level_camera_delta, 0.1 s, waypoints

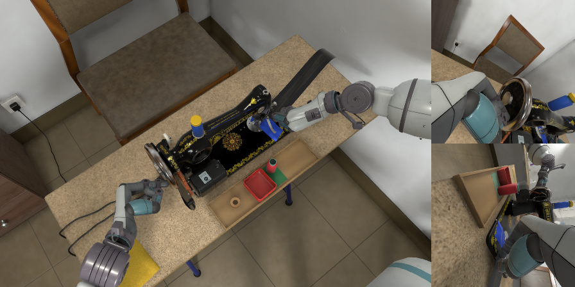R 175 1010 551, -42 71 56, -82 -3 -57, 0, tips 21 46 153, 24 70 155, 9 55 92. L -168 894 282, 75 38 54, 65 -30 -70, 0, tips 30 -54 100, 27 -52 150, 8 -54 93. Base. Camera 1800, -3 91 41, 100 3 0

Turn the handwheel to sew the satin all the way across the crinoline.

R501502502500500499501t500500500i500501500m500500500 L503472511500501500500t500500500i500500500m500500500 B500500501
